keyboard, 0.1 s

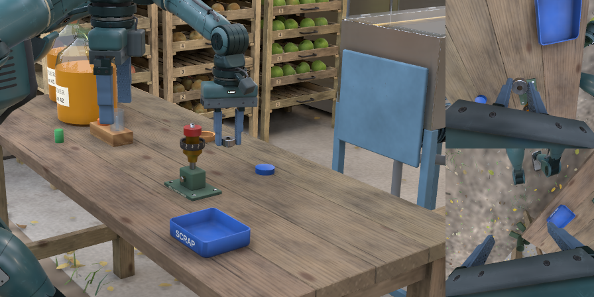R -158 295 1088, 1 100 0, 9 0 100, 110. L 17 472 1480, 0 100 0, -98 0 -20, 30. Base. Camera 622, 0 32 95, 100 -1 0

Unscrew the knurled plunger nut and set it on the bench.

L> d4 f21 s4 i1 e2 x30
